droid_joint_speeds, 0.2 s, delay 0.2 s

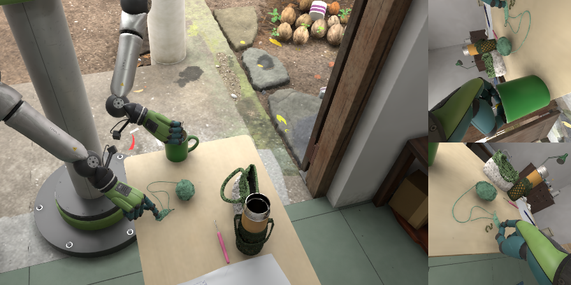R joints 29 -7 -86 27 -35 -9 73, 457 80 8, 18 -4 -98, 65 76 9, 0, tips 33 78 94, 29 110 122, 6 40 64, -10 38 59, -22 37 55. L joints -15 13 -35 77 -68 -77 49, 284 307 96, -8 86 -50, -100 -8 1, 0, tips 18 -35 106, 19 -55 108, 6 -44 64, -10 -42 57, -22 -41 52. Camera 1083 -15 1002, -59 33 -74, 45 89 4

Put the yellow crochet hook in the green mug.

[0.00, 0.00, 0.00, 0.00, 0.00, 0.00, 0.00, 1.00, 0.000, 0.000, 0.000, 0.000, 0.000, 0.000, 0.000, 0.000, 0.000, 0.000, 0.000, 0.000, 0.000, 0.000, 0.000, 0.00, 0.00, 0.00, 0.00, 0.00, 0.00, 0.00, 0.92, 0.000, 0.027, 0.000, -0.005, -0.035, 0.001, 0.000, 0.000, 0.011, 0.001, 0.004, 0.014, -0.001, 0.002, 0.007]
